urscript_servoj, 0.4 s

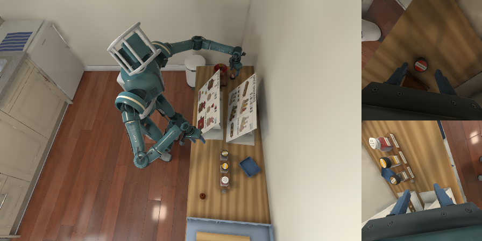R joints 54 54 -53 123 -126 93 145, 467 -228 992, 44 0 -90, -90 -2 -44, 60. L joints 66 51 -68 54 -104 83 46, 547 475 886, 2 0 -100, 71 -70 2, 70. Torso joints 430. Base. Camera 637 -704 2192, -24 42 -87, 94 33 -10
servoj([0.9432, 0.9388, -0.9239, 2.1454, -2.2048, 1.6165, 2.5383]) # right
rq_move(116) # right
servoj([1.1584, 0.8956, -1.1819, 0.9486, -1.8141, 1.4480, 0.8040]) # left
rq_move(94) # left
set_torso([0.430])
set_base([0.000, 0.000, 0.0000])

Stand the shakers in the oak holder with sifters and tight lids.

servoj([1.1331, 0.8828, -1.1853, 0.9289, -1.8091, 1.4275, 0.8024]) # left
set_base([0.000, 0.000, 0.0001])
